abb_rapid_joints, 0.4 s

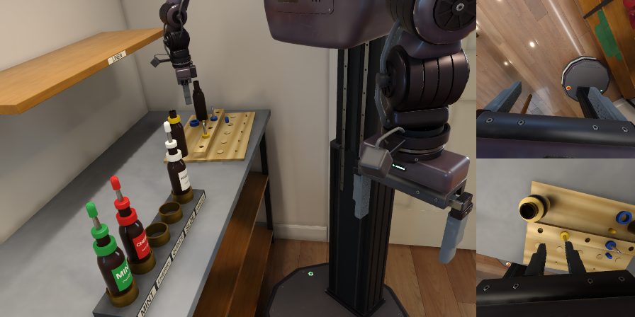R joints 37 119 -97 112 -31 4 112, 135 -557 209, 0 -1 -100, -48 -88 0, 30. L joints -28 98 13 125 -74 -3 127, 335 365 297, 0 0 -100, 0 -100 0, 110. Torso joints 932. Base. Camera 705 551 637, -49 -72 -49, -79 61 -11
T_ROB_R: MoveAbsJ [37.4,119.2,-96.9,112.1,-31.0,3.8,112.0], vmax, fine, tool0;
T_ROB_R: g_MoveTo 30.3;
T_ROB_L: MoveAbsJ [-28.5,97.8,13.4,124.9,-73.5,-3.0,127.3], vmax, fine, tool0;
T_ROB_L: g_MoveTo 110.0;
Set_torso [931.7];
Set_base [0.0,0.0,0.0];

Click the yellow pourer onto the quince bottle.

T_ROB_R: MoveAbsJ [40.1,109.0,-114.6,102.7,-16.2,2.4,124.4], vmax, fine, tool0;
T_ROB_L: MoveAbsJ [-28.9,98.1,13.5,124.7,-73.1,-2.8,127.3], vmax, fine, tool0;
Set_base [-0.2,0.0,0.0];
